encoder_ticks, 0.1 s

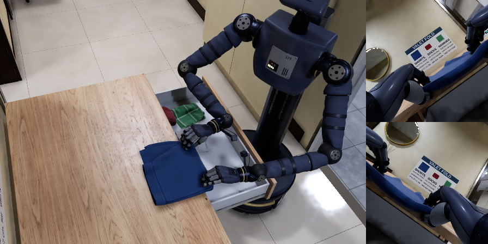R joints 49 30 -97 102 -40 -96 107, 567 -126 815, 76 -20 -62, 59 -17 79, 15, tips 15 29 125, 21 59 126, 4 59 126, -12 61 122, -28 67 109. L joints 33 28 -53 80 31 6 11, 650 35 816, 61 -50 -62, -47 39 -79, 14, tips 15 -30 125, 21 -58 126, 4 -59 126, -13 -59 122, -28 -91 109. Torso joints 651. Base. Camera 1366 419 2046, -54 -40 -74, -64 76 6
2602,2385,949,3207,1597,961,3264,15,15,29,125,21,59,126,4,59,126,-12,61,122,-28,67,109,2423,2363,1442,2955,2398,2117,2177,14,15,-30,125,21,-58,126,4,-59,126,-13,-59,122,-28,-91,109,651,0,0,2048

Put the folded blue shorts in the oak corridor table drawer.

2600,2386,949,3213,1595,956,3261,0,15,35,124,21,52,125,4,53,125,-12,56,122,-28,61,109,2419,2367,1444,2961,2398,2116,2176,0,15,-35,125,21,-52,126,4,-53,126,-13,-54,122,-28,-90,109,651,0,0,2048
